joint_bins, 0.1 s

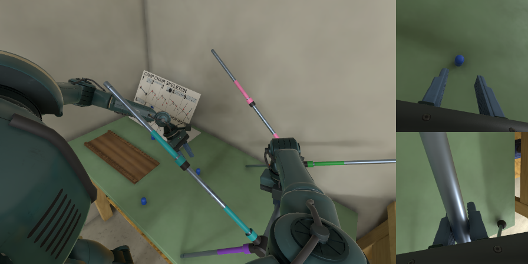R joints 86 4 -108 49 -99 81 24, 607 -107 175, 13 -30 -94, 40 -86 33, 18. L joints 36 60 -61 89 -87 39 -46, 489 276 76, 35 -51 -79, -83 -56 -1, 42. Torso joints 443. Base. Camera 206 -227 677, 42 67 -61, 87 -48 8

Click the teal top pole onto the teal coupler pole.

128 128 128 128 128 128 128 0 129 126 128 126 127 129 128 98 128 128 128 128
